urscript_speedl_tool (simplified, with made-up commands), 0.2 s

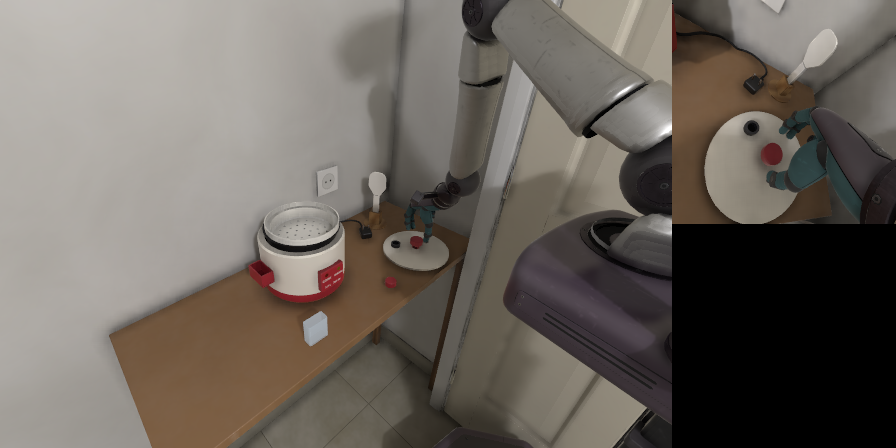R 232 526 801, 0 100 0, -38 0 92, 58, tips 14 10 125, 24 83 125, 7 84 125, -10 40 66, -22 39 59. Camera 1401, -1 53 85, 100 1 0

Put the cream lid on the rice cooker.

speedl(in_tool([0.004, 0.002, 0.069, 0.00, 0.00, 0.00]), a=5)
rq_move(124)
set_thumb([0.005, 0.025, 0.000])
set_index([-0.002, -0.028, 0.000])
set_middle([0.000, -0.025, 0.000])
set_ring([0.000, 0.000, 0.000])
set_little([0.000, 0.000, 0.000])
